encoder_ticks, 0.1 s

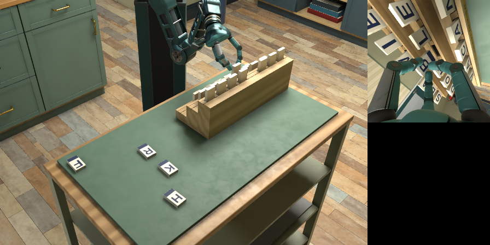R joints -57 18 142 -45 -98 -127, 389 303 1012, 46 46 -76, -88 34 -32, 19, tips 0 -23 152, 7 4 146, -21 12 153. Torso joints 610. Base. Camera 1662 196 1776, -77 -4 -63, -5 100 0
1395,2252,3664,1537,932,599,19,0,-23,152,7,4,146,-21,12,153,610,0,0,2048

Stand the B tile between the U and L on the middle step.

1399,2233,3657,1547,948,610,4,0,-10,147,7,3,146,-6,3,145,610,0,0,2048
